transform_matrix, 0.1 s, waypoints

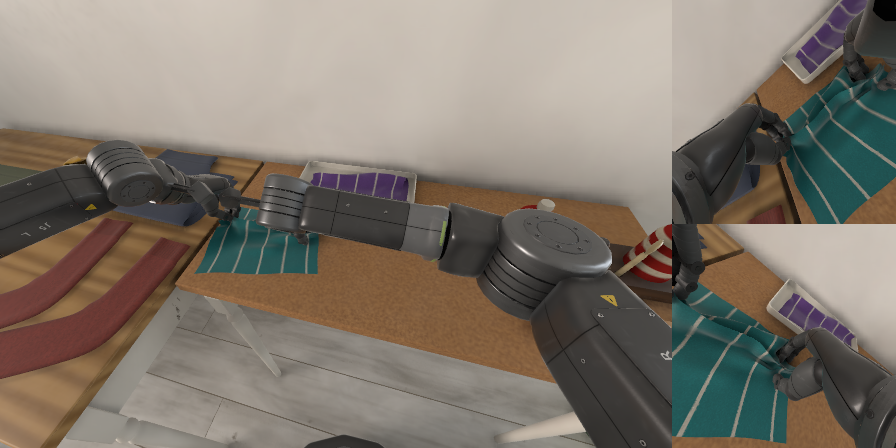R 536 172 14, 2 5 -100, 100 -2 1, 23, tips 16 32 123, 23 65 125, 6 76 124, -10 40 59, -21 40 54. L 528 349 44, 2 0 -100, -99 14 -2, 0, tips 19 -53 120, 23 -65 125, 6 -55 124, -10 -43 56, -22 -42 51. Base. Head 12 36. Camera 181 20 453, 66 16 -73, 20 -98 -4
right matrix: 0.022 1.000 0.015 0.536 0.998 -0.023 0.054 0.172 0.054 0.014 -0.998 0.014; gripper: 0.023; thumb: 0.016 0.032 0.123; index: 0.023 0.065 0.125; middle: 0.006 0.076 0.124; ring: -0.010 0.040 0.059; little: -0.021 0.040 0.054
left matrix: -0.137 -0.990 0.017 0.528 -0.991 0.137 0.002 0.349 -0.004 -0.016 -1.000 0.044; gripper: 0.000; thumb: 0.019 -0.053 0.120; index: 0.023 -0.065 0.125; middle: 0.006 -0.055 0.124; ring: -0.010 -0.043 0.056; little: -0.022 -0.042 0.051
base: 0.000 0.000 0.000
head: 0.202 0.621

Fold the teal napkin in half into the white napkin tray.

right matrix: 0.022 1.000 0.009 0.533 0.998 -0.022 0.052 0.172 0.052 0.008 -0.999 0.012; gripper: 0.052; thumb: 0.015 0.012 0.124; index: 0.024 0.083 0.125; middle: 0.006 0.080 0.125; ring: -0.010 0.040 0.065; little: -0.021 0.039 0.059
left matrix: -0.136 -0.991 0.002 0.528 -0.991 0.136 0.006 0.348 -0.006 -0.001 -1.000 0.043; gripper: 0.001; thumb: 0.018 -0.067 0.112; index: 0.022 -0.055 0.121; middle: 0.006 -0.045 0.119; little: -0.021 -0.041 0.051
base: -0.001 0.000 0.000
head: 0.200 0.620
